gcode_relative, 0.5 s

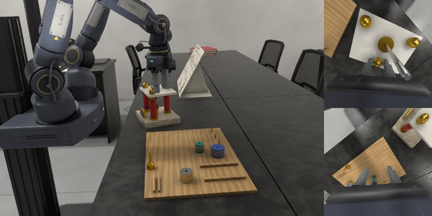R 443 -98 222, 0 0 -100, 46 89 0, 54. L 456 179 163, 1 0 -100, -57 82 -1, 33. Base. Camera 481 -1149 483, -4 95 -31, 100 2 -6

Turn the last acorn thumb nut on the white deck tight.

T2 G91 G1 X-0.3 Y-0.5 Z0.1 A0.0 B0.4 C33.0 S20.2
